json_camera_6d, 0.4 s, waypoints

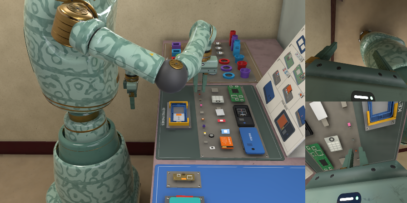R 172 -48 1224, 2 86 51, -100 -1 5, 17. L -97 -4 1701, 3 86 51, -3 51 -86, 110. Base. Camera 1433, -4 -86 -51
{"right": {"position": [0.172, -0.048, 1.224], "rotation": [-0.051, 0.506, -0.861, -0.998, -0.008, 0.055], "gripper": 0.017}, "left": {"position": [-0.097, -0.004, 1.701], "rotation": [0.999, -0.008, -0.044, -0.034, 0.507, -0.861], "gripper": 0.110}, "base": [0.000, 0.000, 0.000]}

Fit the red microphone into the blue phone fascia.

{"right": {"position": [0.176, -0.034, 1.236], "rotation": [-0.051, 0.511, -0.858, -0.998, -0.003, 0.058], "gripper": 0.017}, "left": {"position": [-0.097, -0.004, 1.701], "rotation": [0.999, -0.009, -0.044, -0.034, 0.507, -0.861], "gripper": 0.110}, "base": [0.000, 0.000, 0.000]}
